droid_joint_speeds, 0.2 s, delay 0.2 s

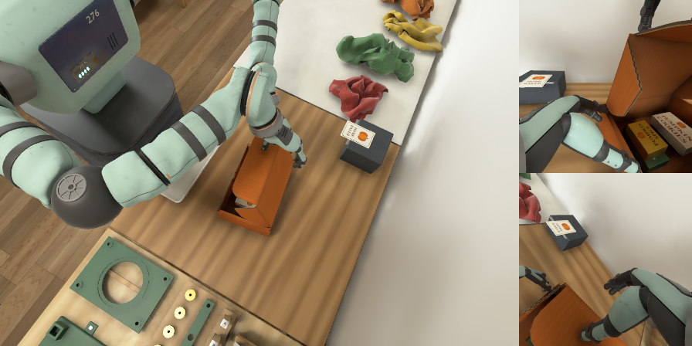R joints 92 28 -70 83 93 -97 96, 539 30 215, -12 -3 -99, 98 14 -12, 66, tips 13 4 106, 18 83 105, 3 83 105. L joints 60 62 -82 111 16 -33 146, 497 106 73, 10 -74 -66, -99 -16 3, 78, tips 20 6 105, 23 -86 105, 3 -83 105. Torso joints 291. Base. Camera 607 -256 780, -14 36 -92, 87 48 6

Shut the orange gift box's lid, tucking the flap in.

[-0.06, 0.03, -0.01, 0.10, -0.08, 0.06, 0.04, 0.12, -0.001, -0.018, -0.005, 0.000, 0.000, 0.000, 0.000, 0.000, 0.000, 0.00, 0.00, 0.00, 0.00, 0.00, 0.00, 0.00, 0.22, 0.000, 0.006, 0.000, 0.000, -0.010, 0.000, 0.000, -0.006, 0.000, 0.000, 0.000, 0.000, 0.00]
